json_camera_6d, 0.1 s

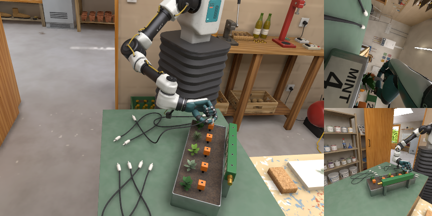R 215 59 1051, 63 68 -37, 76 -45 48, 0, tips 15 36 105, 19 56 108, 7 45 62, -10 44 56, -22 42 51. Base. Camera 701, 9 -84 -54
{"arm": {"position": [0.215, 0.059, 1.051], "rotation": [-0.159, 0.584, 0.796, 0.757, -0.445, 0.478], "gripper": 0.000, "thumb": [0.015, 0.036, 0.105], "index": [0.019, 0.056, 0.108], "middle": [0.007, 0.045, 0.062], "ring": [-0.010, 0.044, 0.056], "little": [-0.022, 0.042, 0.051]}, "base": [0.000, 0.000, 0.000]}

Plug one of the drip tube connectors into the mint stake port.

{"arm": {"position": [0.212, 0.066, 1.057], "rotation": [-0.108, 0.584, 0.805, 0.754, -0.479, 0.449], "gripper": 0.000, "thumb": [0.021, 0.056, 0.092], "index": [0.023, 0.037, 0.094], "middle": [0.007, 0.045, 0.062], "ring": [-0.010, 0.044, 0.056], "little": [-0.021, 0.042, 0.051]}, "base": [0.000, 0.000, 0.000]}
